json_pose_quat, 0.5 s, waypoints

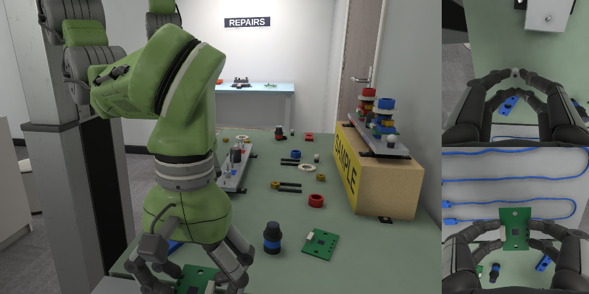R 364 -461 84, 0 0 -100, -100 1 0, 38, tips 18 -29 132, 18 24 129, -18 29 131, -18 -29 131. L 278 -164 57, 0 -1 -100, 100 5 0, 9, tips 19 12 146, 18 -13 146, -18 -6 144, -18 6 143. Base. Camera 463 -732 366, -21 92 -33, 98 22 -2
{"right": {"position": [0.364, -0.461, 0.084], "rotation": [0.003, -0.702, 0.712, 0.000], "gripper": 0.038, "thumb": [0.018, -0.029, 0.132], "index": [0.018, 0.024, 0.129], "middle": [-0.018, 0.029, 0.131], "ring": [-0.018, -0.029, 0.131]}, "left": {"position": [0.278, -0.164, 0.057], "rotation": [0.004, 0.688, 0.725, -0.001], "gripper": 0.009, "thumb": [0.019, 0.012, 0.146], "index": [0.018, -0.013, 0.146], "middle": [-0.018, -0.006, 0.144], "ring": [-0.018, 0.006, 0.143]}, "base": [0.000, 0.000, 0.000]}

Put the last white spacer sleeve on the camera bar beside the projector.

{"right": {"rotation": [0.003, -0.702, 0.712, -0.001], "gripper": 0.037, "middle": [-0.018, 0.024, 0.129], "ring": [-0.018, -0.024, 0.130]}, "left": {"position": [0.304, -0.045, 0.110], "rotation": [0.002, 0.688, 0.726, 0.000], "gripper": 0.000, "thumb": [0.018, 0.005, 0.143], "index": [0.018, -0.002, 0.142], "middle": [-0.018, -0.002, 0.142], "ring": [-0.018, 0.002, 0.142]}}
